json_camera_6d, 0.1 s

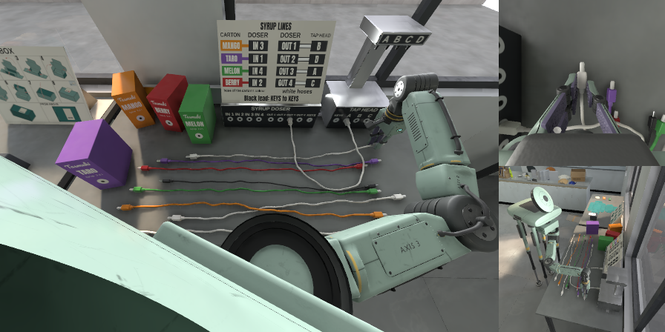R 507 -92 664, 22 50 84, 14 83 -54, 15. Base. Head 24 57. Camera 550, 0 -55 -84
{"arm": {"position": [0.507, -0.092, 0.664], "rotation": [0.966, -0.234, -0.109, 0.141, 0.832, -0.537], "gripper": 0.015}, "base": [0.000, 0.000, 0.000], "head": [0.419, 0.993]}

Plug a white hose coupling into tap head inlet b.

{"arm": {"position": [0.506, -0.101, 0.654], "rotation": [0.956, -0.283, -0.075, 0.201, 0.820, -0.535], "gripper": 0.008}, "base": [0.000, 0.000, 0.000], "head": [0.421, 0.991]}
